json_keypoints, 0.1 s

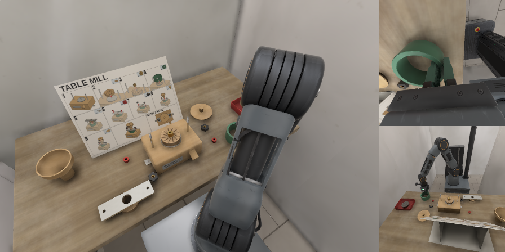R 280 -299 53, 0 -1 -100, -100 -1 0, 11. Base. Camera 7 127 662, 56 -33 -76, -51 -86 0
{"arm": {"points": [280.0, -297.9, 173.0, 295.4, -298.4, 53.0, 264.1, -298.7, 53.1]}, "base": [0.0, 0.0, 0.000]}

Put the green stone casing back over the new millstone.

{"arm": {"points": [279.8, -297.8, 213.0, 289.7, -298.5, 93.0, 269.7, -298.6, 93.0]}}
